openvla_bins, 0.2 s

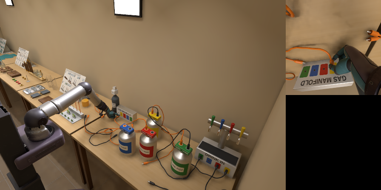R -239 201 1632, 94 18 29, -33 70 63, 1, tips 16 36 124, 16 60 126, 7 45 63, -10 43 56, -22 42 51. Base. Camera 1809, 1 -87 -49

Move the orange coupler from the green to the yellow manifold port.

130 127 131 128 128 128 0 128 128 128 128 128 128 128 128 128 128 128 128 128 128 128 128 128 128
